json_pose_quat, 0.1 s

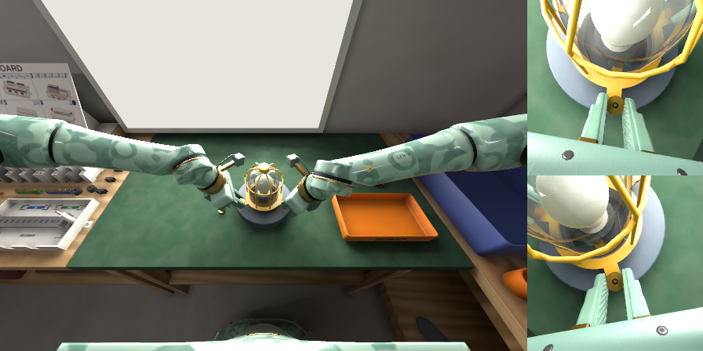R 451 -71 71, 29 33 -90, 75 -66 1, 19. L 457 72 70, 14 -40 -90, -95 -32 -1, 19. Base. Head 0 49. Camera 162 0 526, 66 0 -75, 0 -100 0
{"right": {"position": [0.451, -0.071, 0.071], "rotation": [0.091, -0.886, -0.405, -0.207], "gripper": 0.019}, "left": {"position": [0.457, 0.072, 0.070], "rotation": [0.125, 0.792, -0.569, 0.181], "gripper": 0.019}, "base": [0.000, 0.000, 0.000], "head": [-0.001, 0.851]}

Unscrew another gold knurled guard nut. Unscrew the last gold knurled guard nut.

{"right": {"position": [0.452, -0.073, 0.071], "rotation": [0.122, -0.802, -0.554, -0.187], "gripper": 0.000}, "left": {"position": [0.455, 0.071, 0.071], "rotation": [0.095, 0.878, -0.424, 0.202], "gripper": 0.000}}
